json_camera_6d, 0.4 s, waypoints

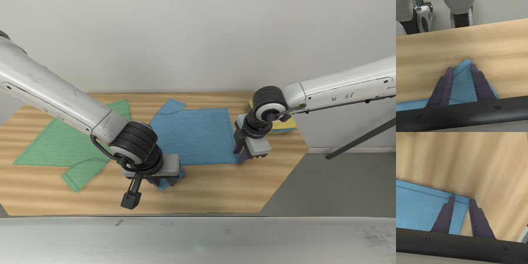R 154 91 499, 0 59 81, 16 80 -58, 32. L -113 170 447, 0 58 81, -100 2 -2, 38. Base. Head 0 54. Camera 1262, 0 -59 -81
{"right": {"position": [0.154, 0.091, 0.499], "rotation": [0.987, -0.130, 0.096, 0.161, 0.799, -0.579], "gripper": 0.032}, "left": {"position": [-0.113, 0.170, 0.447], "rotation": [0.030, 0.811, -0.584, -1.000, 0.022, -0.022], "gripper": 0.038}, "base": [0.000, 0.000, 0.000], "head": [-0.001, 0.944]}

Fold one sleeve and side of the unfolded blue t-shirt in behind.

{"right": {"position": [0.153, 0.097, 0.507], "rotation": [1.000, -0.023, 0.020, 0.030, 0.809, -0.587], "gripper": 0.032}, "left": {"position": [-0.113, 0.173, 0.452], "rotation": [0.031, 0.811, -0.584, -1.000, 0.023, -0.022], "gripper": 0.035}, "base": [0.000, 0.000, 0.000], "head": [0.001, 0.943]}
